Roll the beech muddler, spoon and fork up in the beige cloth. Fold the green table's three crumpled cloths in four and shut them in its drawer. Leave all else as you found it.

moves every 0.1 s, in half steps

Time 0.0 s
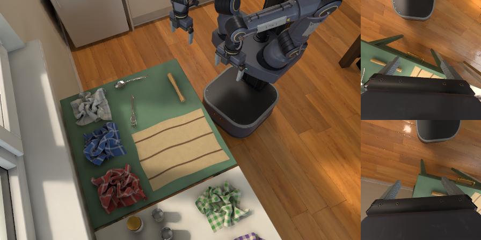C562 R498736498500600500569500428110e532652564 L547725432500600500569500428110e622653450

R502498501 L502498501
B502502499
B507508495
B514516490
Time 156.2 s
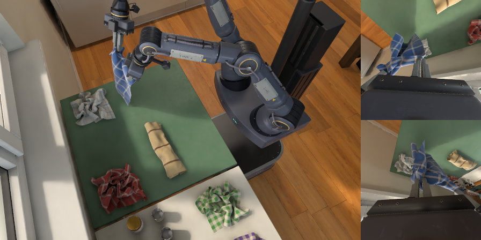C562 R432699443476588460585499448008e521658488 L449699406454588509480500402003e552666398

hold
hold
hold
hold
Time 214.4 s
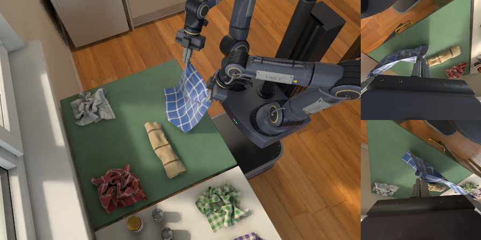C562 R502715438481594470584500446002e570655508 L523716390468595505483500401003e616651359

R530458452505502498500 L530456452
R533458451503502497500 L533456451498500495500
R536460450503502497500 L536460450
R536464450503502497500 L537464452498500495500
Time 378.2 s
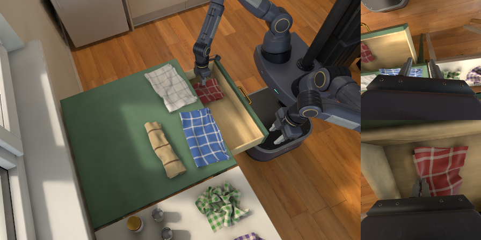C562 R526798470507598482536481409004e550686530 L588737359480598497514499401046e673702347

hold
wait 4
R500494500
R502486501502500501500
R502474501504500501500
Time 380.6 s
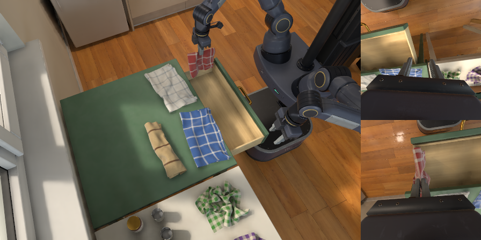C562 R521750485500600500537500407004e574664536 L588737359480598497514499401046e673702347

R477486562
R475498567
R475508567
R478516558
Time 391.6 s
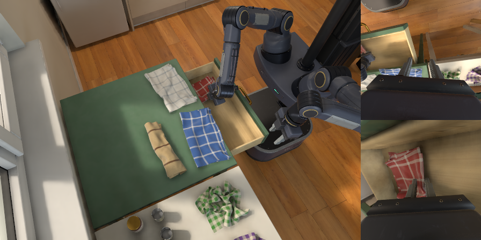C562 R535798450481587546534550420020e556692478 L588737359480598497514499401046e673702347

R503500497493498497500e492500516
R503498497489498496500
R505500493485500494500
R506502489481500493500
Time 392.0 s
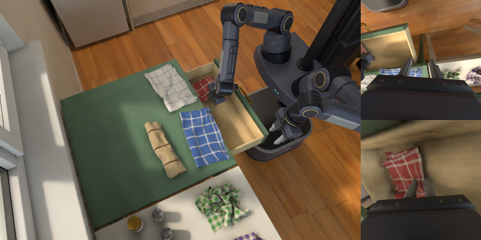C562 R536799449483590539536543417020e555692482 L588737359480598497514499401046e673702347

R507502486479500492500
R507500486478500492500
R509500482478500492500
R509498482478500492500
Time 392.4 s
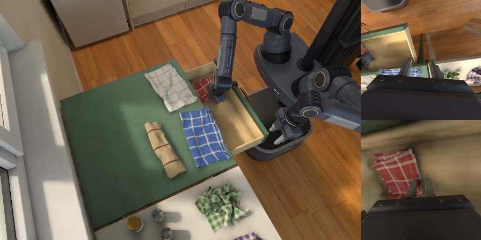C562 R538799445489596525538527412020e553690489 L588737359480598497514499401046e673702347

R507496486481500493500
R502494494485500494500
R500482500489500496500
R499472504491500497500
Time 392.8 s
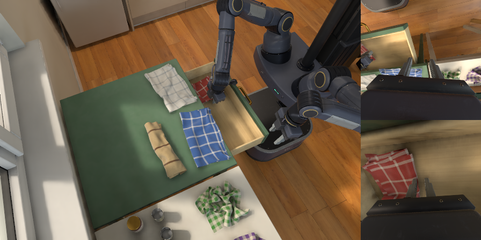C562 R538797443494599513540515409020e551688494 L588737359480598497514499401046e673702347

R498466506493500497500
R495468507495500496500
R495472509494500498500
R493476512494500498506
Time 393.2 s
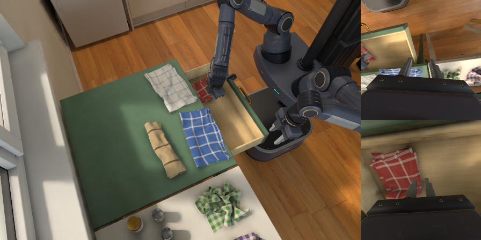C562 R537791444496600509540510409020e552685500 L588737359480598497514500401046e673702347

R493478519
R492480521496500499500
R489482524496500499500e499496532
R488484526
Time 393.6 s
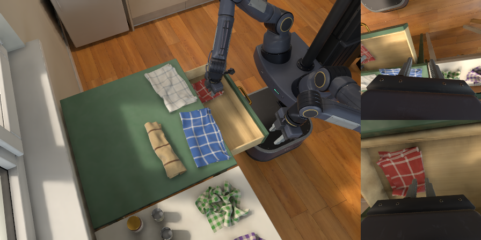C562 R535787448497600506540507409020e553682506 L588737359480598497514499401046e673702347

R489486524498500499500
R493488519
R494494515
R497496509
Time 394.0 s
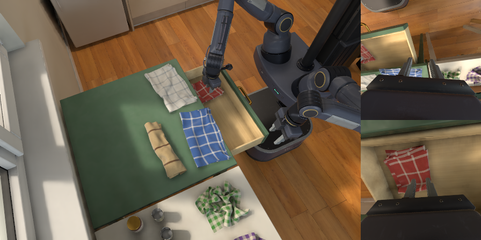C562 R533784452497600505540506409026e553681511 L588737359480598497514499401046e673702347

R498498506
hold
hold
R500500504
R499500508498500499500
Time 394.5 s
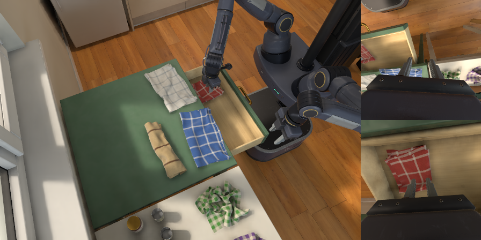C562 R533784452497600505540506409026e553681511 L588737359480598497514499401046e673702347

R497500514
R495502519496500499494
R491504524496500500500
R488506527496500500500
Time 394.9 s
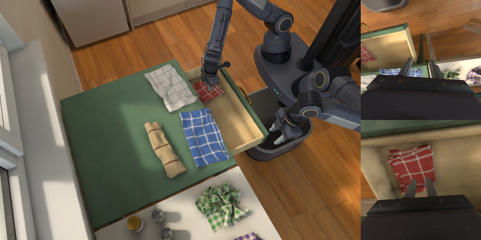C562 R531785456498600503540503408026e553681515 L588737359480598497514499401046e673702347

R490508528495500502504
R490512526495500502500
R489512524495500502500
R489512524497500503500
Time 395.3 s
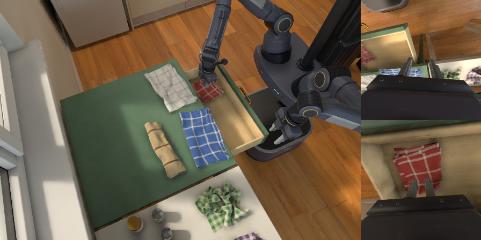C562 R529787460497600500540501408020e553681519 L588737359480598497514499401046e673702347

R490514522496500505500
R491516518
R489518517498500506500
R488522515498500506500
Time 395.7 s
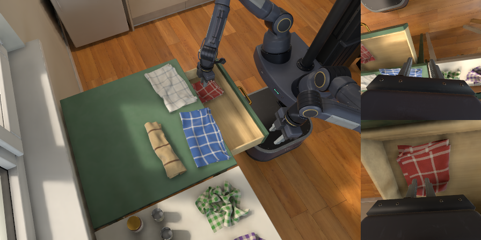C562 R526791464494600497540500408020e553681521 L588737359480598497514499401046e673702347

R487524512497500507500
R484524509497500507500e490512503
R482516504495500509500e493510502
R479510499494500511500e496504499
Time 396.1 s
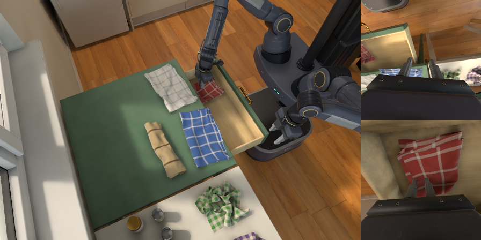C562 R522796466488599494540500408020e551683522 L588737359480598497514499401046e673702347

R477504494495500513500e499500491
R474502490494502515500e500500489
R472500490494500517500e501496485
R474500490493500519500
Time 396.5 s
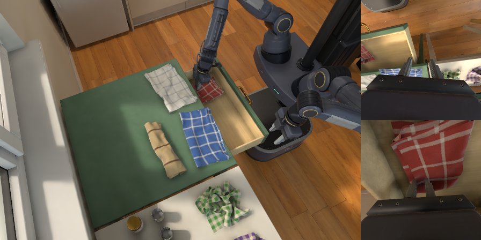C562 R517797464478597490540500408020e551683519 L588737359480598497514499401046e673702347

R474500490493500519500
R475502493493500519500
R479502494492500516500
R485500494493500512500
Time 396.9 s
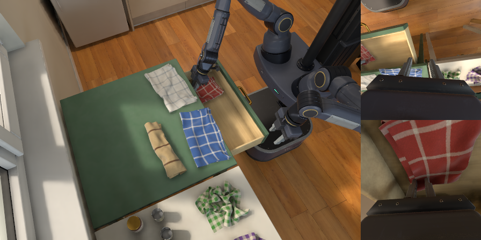C562 R512798462467593486540500408020e553681514 L588737359480598497514499401046e673702347

R489498496497500509500
R495498496498500506500
hold
R499500502
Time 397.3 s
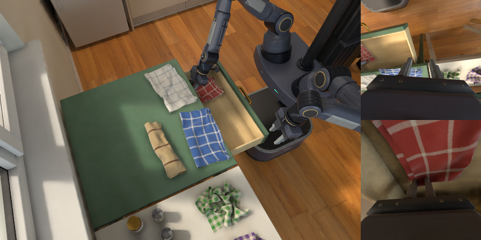C562 R510798461462591483540500408020e553681512 L588737359480598497514499401046e673702347

hold
hold
R502492501 L497498503500498500500
R504486501 L490500505
R507474503501500498500 L479500509499498497500
